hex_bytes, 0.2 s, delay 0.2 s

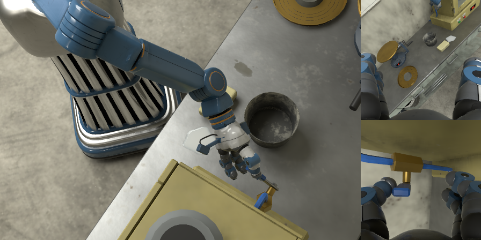R 13 1151 309, 36 47 -80, -45 84 29, 66, tips 0 -46 117, 15 43 118, -15 43 118. L -224 879 1094, 46 39 -80, -87 37 -32, 115, tips 0 72 116, 15 -71 117, -15 -71 117. Camera 1465, -11 93 35, 99 12 0

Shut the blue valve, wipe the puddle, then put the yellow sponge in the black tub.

7EF8B18198577FB82F36C8007F27FA800800800800800800800800800800800800000800800800800800800800800800
